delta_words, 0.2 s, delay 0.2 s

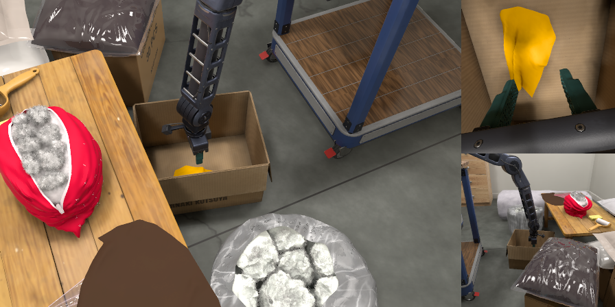R -63 1282 828, -1 100 -1, -33 0 95, 55. Camera 1421, 3 84 54, 100 -4 0

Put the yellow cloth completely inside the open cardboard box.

R up 105 tipaway 0 open 28
